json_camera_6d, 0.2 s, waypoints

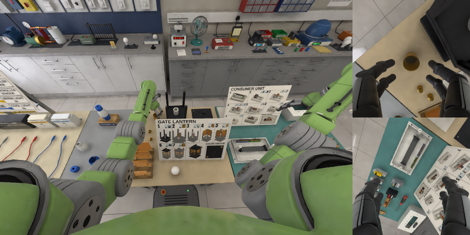R 588 0 579, 0 55 83, -55 -70 46, 126, tips 18 -74 147, 18 74 147, -18 74 147, -18 -74 147. L -162 -33 888, 1 56 83, 82 47 -32, 70, tips 18 43 147, 18 -43 146, -18 -43 146, -18 43 146. Base. Head -2 56. Camera 797, 0 -55 -83
{"right": {"position": [0.588, 0.000, 0.579], "rotation": [-0.836, 0.456, -0.305, -0.549, -0.696, 0.462], "gripper": 0.126, "thumb": [0.018, -0.074, 0.147], "index": [0.018, 0.074, 0.147], "middle": [-0.018, 0.074, 0.147], "ring": [-0.018, -0.074, 0.147]}, "left": {"position": [-0.162, -0.033, 0.888], "rotation": [0.566, -0.685, 0.459, 0.824, 0.467, -0.321], "gripper": 0.070, "thumb": [0.018, 0.043, 0.147], "index": [0.018, -0.043, 0.146], "middle": [-0.018, -0.043, 0.146], "ring": [-0.018, 0.043, 0.146]}, "base": [0.000, 0.000, 0.000], "head": [-0.042, 0.980]}

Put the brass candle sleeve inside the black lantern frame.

{"right": {"position": [0.587, 0.000, 0.578], "rotation": [-0.836, 0.456, -0.305, -0.549, -0.696, 0.463], "gripper": 0.126, "thumb": [0.018, -0.074, 0.147], "index": [0.018, 0.074, 0.147], "middle": [-0.018, 0.074, 0.147], "ring": [-0.018, -0.074, 0.147]}, "left": {"position": [-0.160, -0.032, 0.895], "rotation": [0.663, -0.625, 0.413, 0.749, 0.550, -0.370], "gripper": 0.070, "thumb": [0.018, 0.043, 0.147], "index": [0.018, -0.043, 0.146], "middle": [-0.018, -0.043, 0.146], "ring": [-0.018, 0.043, 0.146]}, "base": [0.000, 0.000, 0.000], "head": [-0.042, 0.979]}
